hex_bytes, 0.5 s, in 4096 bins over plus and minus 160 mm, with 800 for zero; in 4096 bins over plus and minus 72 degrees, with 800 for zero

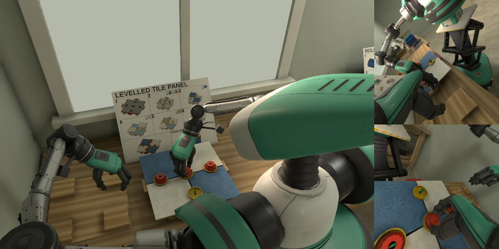R -7 719 682, 1 100 0, -54 1 -84, 23, tips 13 27 124, 24 64 125, 6 66 125, -10 41 60, -22 41 54. L -231 644 542, -1 100 1, -99 -1 -12, 42, tips 15 -18 124, 24 -75 126, 6 -75 125, -10 -40 66, -21 -39 60. Base. Camera 798, 0 60 80, 100 0 0

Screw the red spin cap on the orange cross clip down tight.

7FA8008097FF7F8994EAB8178537DA7FE7C57EF7F87D97F180180C7E57FD8007E480080080080080080091A800800800800800800800800800800800800800800800800800800
